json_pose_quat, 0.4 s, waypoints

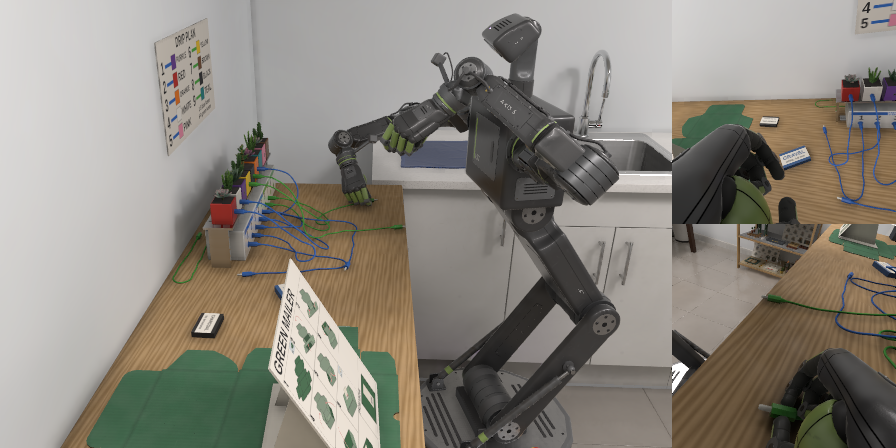R 350 -273 -5, -42 8 -91, 19 98 0, 1, tips 19 34 105, 19 57 106, 7 44 71, -10 40 63, -21 39 56. L 392 247 337, 11 -41 -90, -96 -27 0, 9, tips 17 -30 107, 18 -64 108, 6 -43 74, -10 -40 66, -21 -39 60. Base. Camera 729 1534 764, -14 -90 -41, -99 15 -1
{"right": {"position": [0.350, -0.273, -0.005], "rotation": [0.215, -0.093, -0.972, -0.020], "gripper": 0.001, "thumb": [0.019, 0.034, 0.105], "index": [0.019, 0.057, 0.106], "middle": [0.007, 0.044, 0.071], "ring": [-0.010, 0.040, 0.063], "little": [-0.021, 0.039, 0.056]}, "left": {"position": [0.392, 0.247, 0.337], "rotation": [0.132, 0.776, -0.591, 0.174], "gripper": 0.009, "thumb": [0.017, -0.030, 0.107], "index": [0.018, -0.064, 0.108], "middle": [0.006, -0.043, 0.074], "ring": [-0.010, -0.040, 0.066], "little": [-0.021, -0.039, 0.060]}, "base": [0.000, 0.000, 0.000]}

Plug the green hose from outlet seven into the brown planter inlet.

{"right": {"position": [0.350, -0.273, 0.020], "rotation": [0.217, -0.093, -0.971, -0.020], "gripper": 0.000, "thumb": [0.018, 0.039, 0.104], "index": [0.020, 0.053, 0.105], "middle": [0.007, 0.044, 0.066], "ring": [-0.010, 0.040, 0.058], "little": [-0.021, 0.040, 0.054]}, "left": {"position": [0.393, 0.247, 0.336], "rotation": [0.131, 0.779, -0.588, 0.176]}, "base": [0.000, 0.000, 0.001]}
